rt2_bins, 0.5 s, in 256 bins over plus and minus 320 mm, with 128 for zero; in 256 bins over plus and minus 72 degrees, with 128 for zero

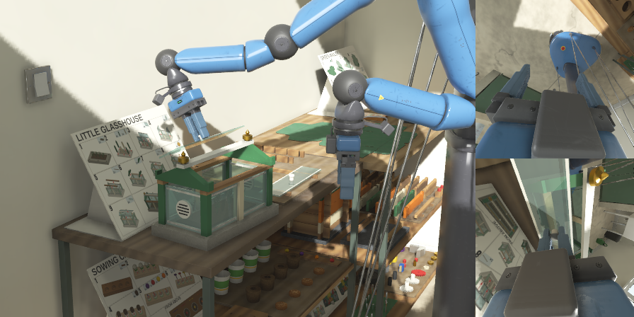R 585 -153 220, -43 25 -87, -75 44 50, 16. L 212 251 216, 0 0 -100, 0 -100 0, 94. Base. Camera 338 1846 734, 7 -96 -28, -100 -7 1

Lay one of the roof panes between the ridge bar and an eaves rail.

0 126 157 126 130 133 127 254 128 128 128 128 128 128 0 128 128 128
